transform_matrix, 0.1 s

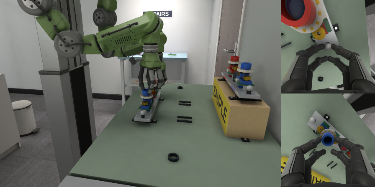R 336 -118 123, -1 -1 -100, -68 74 0, 34, tips 19 -25 147, 18 25 147, -18 14 144, -18 -14 144. L 328 129 61, 0 2 -100, -91 42 1, 14, tips 19 14 146, 18 -16 146, -18 -7 143, -18 5 143. Base. Camera 471 -873 366, -22 92 -33, 97 22 -2
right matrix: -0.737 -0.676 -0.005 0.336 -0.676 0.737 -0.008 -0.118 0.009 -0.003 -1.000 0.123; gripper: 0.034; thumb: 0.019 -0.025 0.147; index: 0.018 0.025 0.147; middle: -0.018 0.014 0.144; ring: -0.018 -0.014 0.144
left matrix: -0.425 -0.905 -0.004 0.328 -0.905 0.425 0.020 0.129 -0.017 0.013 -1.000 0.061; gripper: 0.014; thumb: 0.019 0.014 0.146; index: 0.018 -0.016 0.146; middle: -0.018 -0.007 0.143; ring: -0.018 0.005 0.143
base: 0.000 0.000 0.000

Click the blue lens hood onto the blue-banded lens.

right matrix: -0.737 -0.676 -0.005 0.335 -0.676 0.737 -0.008 -0.118 0.009 -0.003 -1.000 0.130; gripper: 0.040; thumb: 0.019 -0.028 0.147; index: 0.018 0.028 0.147; middle: -0.018 0.025 0.146; ring: -0.018 -0.025 0.146
left matrix: -0.425 -0.905 -0.004 0.328 -0.905 0.425 0.020 0.130 -0.016 0.012 -1.000 0.059; gripper: 0.015; thumb: 0.019 0.015 0.146; ring: -0.018 0.006 0.142
